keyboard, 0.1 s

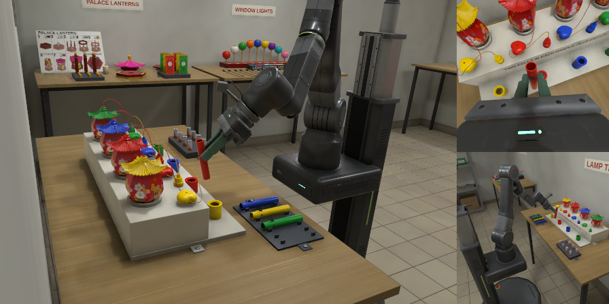R -39 333 897, -67 74 -10, -18 -3 98, 18. Base. Camera 460, 2 34 94, 100 -5 0

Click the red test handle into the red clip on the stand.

> a7 w7 k1 j3 x18
